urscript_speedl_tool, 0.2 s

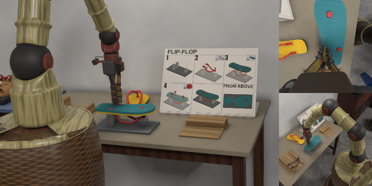R -150 612 1883, 0 100 0, -38 0 -93, 0. Camera 723, -2 30 95, 100 8 0

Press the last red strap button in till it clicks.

speedl(in_tool([0.003, 0.002, 0.024, 0.00, 0.00, 0.00]), a=5)
rq_move(255)
